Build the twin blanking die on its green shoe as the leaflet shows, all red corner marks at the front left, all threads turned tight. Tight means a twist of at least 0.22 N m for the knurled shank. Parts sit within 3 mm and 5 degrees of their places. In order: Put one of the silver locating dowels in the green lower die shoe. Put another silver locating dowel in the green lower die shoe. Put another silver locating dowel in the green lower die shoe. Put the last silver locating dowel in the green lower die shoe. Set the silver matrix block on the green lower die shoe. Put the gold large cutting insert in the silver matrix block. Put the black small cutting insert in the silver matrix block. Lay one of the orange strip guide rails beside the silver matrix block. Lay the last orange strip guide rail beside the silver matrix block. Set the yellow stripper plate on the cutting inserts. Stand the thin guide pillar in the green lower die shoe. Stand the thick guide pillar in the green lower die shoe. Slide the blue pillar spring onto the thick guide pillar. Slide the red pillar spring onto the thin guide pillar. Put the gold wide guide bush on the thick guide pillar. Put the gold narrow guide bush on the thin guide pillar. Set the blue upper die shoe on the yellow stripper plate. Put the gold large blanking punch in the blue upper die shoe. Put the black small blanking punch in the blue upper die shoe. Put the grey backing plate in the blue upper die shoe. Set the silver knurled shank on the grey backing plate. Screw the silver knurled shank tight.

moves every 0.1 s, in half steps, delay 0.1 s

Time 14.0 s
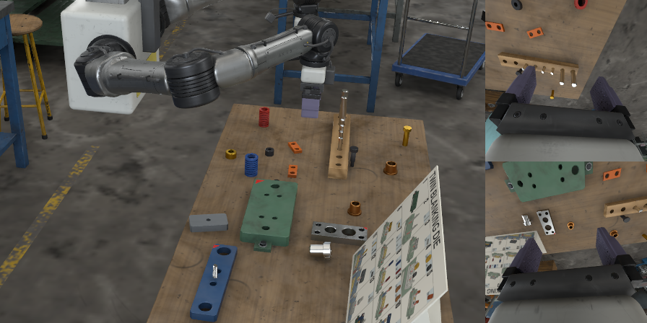C529 R548681641500600500516500599094e480646597 L551687749500600500516500599094e519652824

hold
B505500500
B519500500
B534500500
B542500500
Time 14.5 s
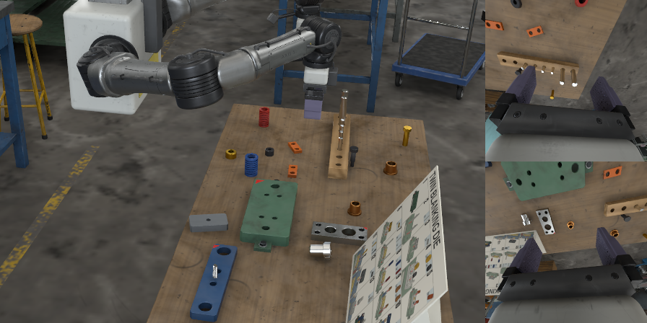C529 R549682641500600500516500599094e483646596 L553688749500600500516500599094e522652823

B538500500
B525500500
hold
hold
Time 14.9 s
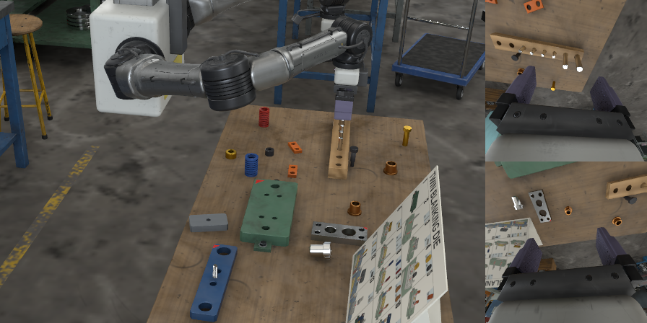C529 R567681638500600500516500599094e498646594 L570687746500600500515500599094e537652821

hold
hold
hold
hold
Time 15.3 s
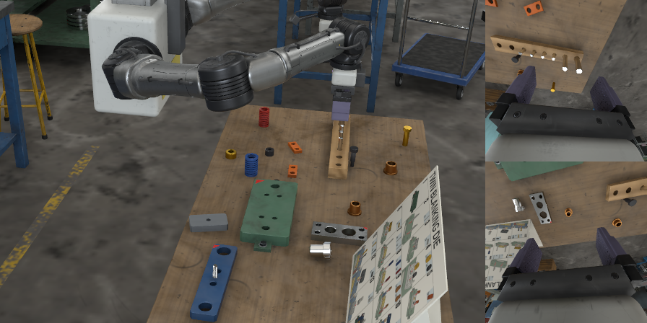C529 R565681638500600500516500599094e497646594 L569687747500600500516500599094e536652821

hold
R502510514500498500460 L490508512500500500460
R506520531500494500460 L483516527500500500460
R510536554500486500460 L472526547500500500460
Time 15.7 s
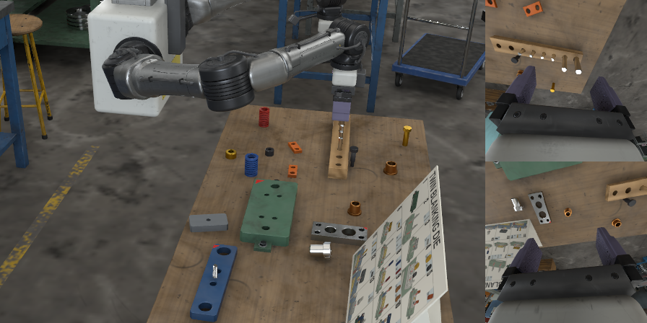C529 R566682640500600500515500599094e498646594 L567688748500600500516500599094e536653822

R513546567500476500500 L462532560
R515552574500466500460 L455540569500500500460
R514550575500462500460 L452542572500500500460
R514550575500462500461e540516543 L456538567502500501460
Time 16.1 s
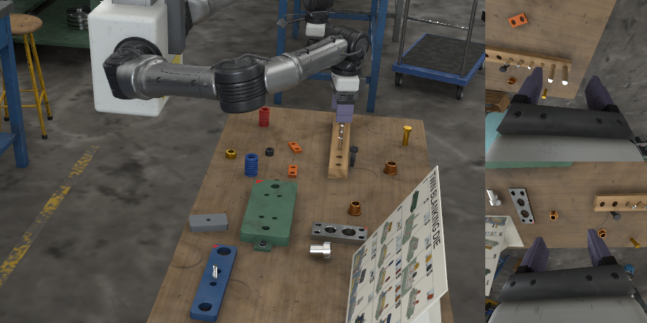C529 R568692654500600500495500600063e505650600 L560695761501600500516500599069e529657834

R515552574500462500500e539516544 L462532560
R515550574500460500500 L473524543
R514550572500460500500 L482516529
R514550572501462498500 L492508514
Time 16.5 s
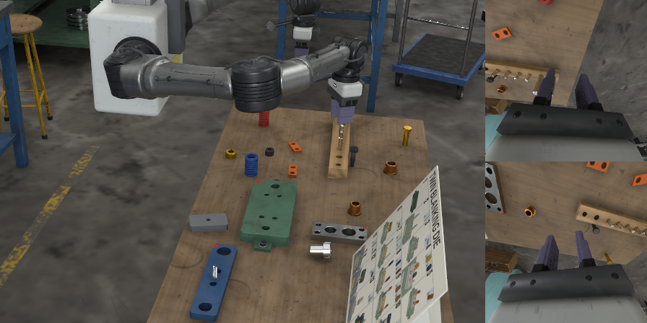C529 R571702669500600500467500595028e514654609 L552701772500600500516500599034e520661845

R515552574501462498500
R515550574500460500500
R514550575500460500500e532522562 L500500500
R514552575500462500500
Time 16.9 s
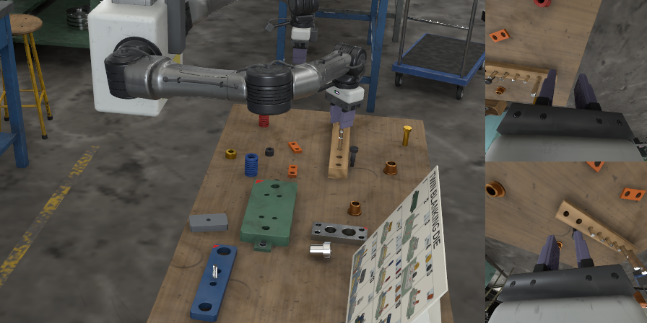C529 R574713685500600500442500582028e521661621 L552702773500600501516499599033e518662847

R515552574500464500500
R513548570500470500500
R512544566501478498500
R510532549501488498500
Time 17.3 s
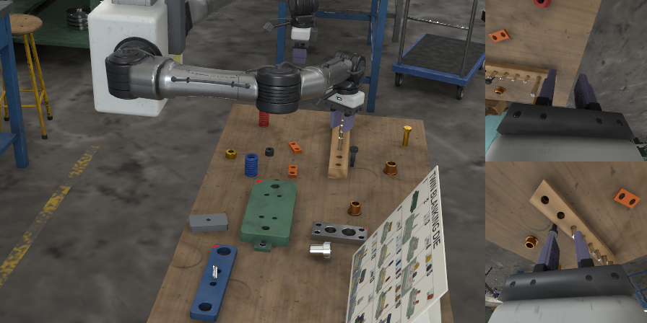C529 R577724700499600500424500565028e527667634 L552702773500600501516499599033e518662847

R505520529
R503508512
hold
hold
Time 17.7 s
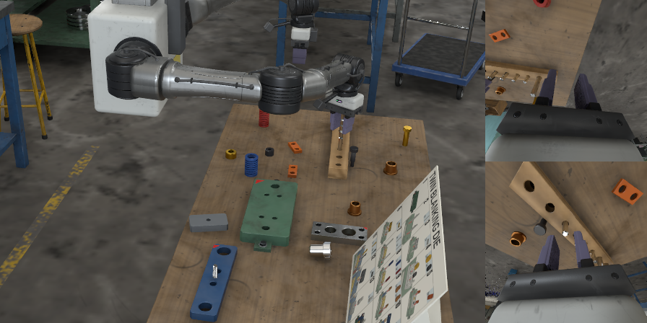C529 R578727706500600500422500563028e529670641 L552702773500600501516499599033e518662847

hold
R501516498
R503532497
R503544497e502516507
R501544498e502520507
